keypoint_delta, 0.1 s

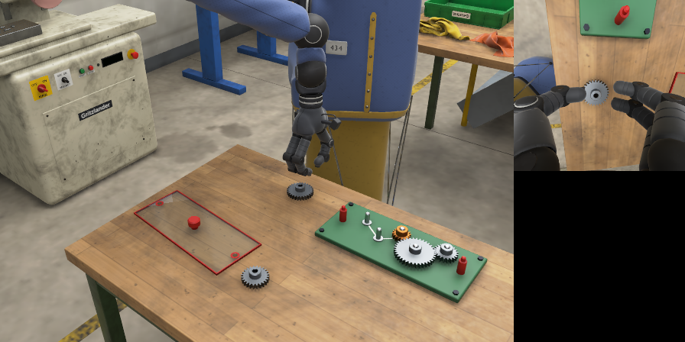R 114 782 1215, 0 99 -15, -67 -11 -73, 40, tips 0 -32 158, 15 31 160, -15 30 160. Base. Camera 1754, -2 54 84, 100 4 0

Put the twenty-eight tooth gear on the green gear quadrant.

R481512513492500513498505519t500500501i500499500m500500500
